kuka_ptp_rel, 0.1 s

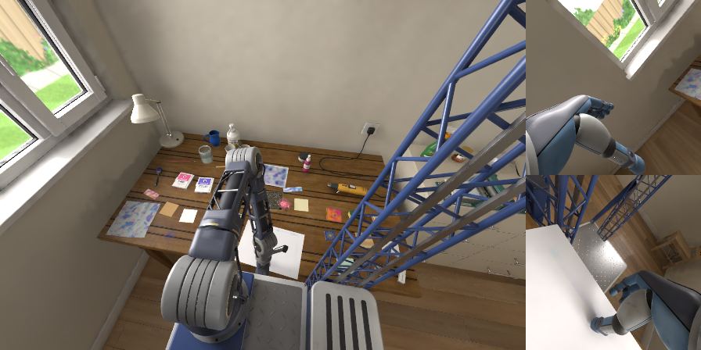R joints 88 88 -17 123 124 20 50, 105 -328 1, 1 -32 -95, -1 95 -32, 30, tips 12 8 105, 13 65 106, 6 37 60, -8 34 53. L joints -7 7 31 106 -38 43 60, 623 -100 595, 0 0 -100, -100 0 0, 81, tips 13 10 103, 18 -89 104, 3 -89 105, -11 -90 102. Torso joints 728. Camera 75 -77 965, 11 -63 -77, -99 -17 0

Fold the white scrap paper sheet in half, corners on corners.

R: PTP_REL {A1 -2.37, A2 3.00, A3 -1.44, A4 1.86, A5 6.95, A6 7.77, A7 -4.70}
R: GRIP(12.4)
R: SET_thumb({thumb_x -0.9, thumb_y 2.7, thumb_z -1.0})
R: SET_index({index_x 0.2, index_y -2.5, index_z -1.0})
R: SET_middle({middle_x 0.0, middle_y 0.0, middle_z -1.2})
R: SET_ring({ring_x 0.0, ring_y 0.1, ring_z -1.4})
L: PTP_REL {A1 -0.02, A2 0.04, A3 -0.04, A4 0.17, A5 -0.16, A6 -0.16, A7 0.19}
SET_torso({t1 1.2})
